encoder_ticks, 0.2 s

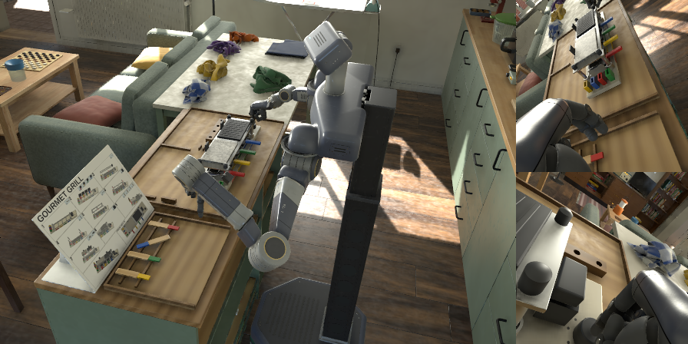R joints 106 70 -101 88 75 -30 -2, 428 -537 63, 21 0 -98, 95 -23 21, 0, tips 21 44 80, 17 50 125, 6 43 75, -10 40 66, -23 39 59. L joints 82 70 -61 103 107 -101 -51, 359 310 231, 0 0 -100, -26 97 0, 66, tips 15 -6 125, 24 -88 126, 6 -87 125, -10 -40 66, -21 -39 59. Torso joints 608. Base. Camera -84 1356 1154, 20 -79 -58, -96 -27 3
3254,2847,895,3052,2904,1707,2022,0,21,44,80,17,50,125,6,43,75,-10,40,66,-23,39,59,2978,2843,1357,3217,3271,896,1468,66,15,-6,125,24,-88,126,6,-87,125,-10,-40,66,-21,-39,59,608,0,0,2048

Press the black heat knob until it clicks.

3245,2866,909,3067,2890,1673,2056,0,22,44,80,17,48,124,6,43,75,-10,40,67,-23,39,59,2980,2845,1359,3215,3274,894,1467,66,15,-5,125,24,-88,126,6,-87,125,-10,-40,66,-21,-39,59,608,0,0,2048
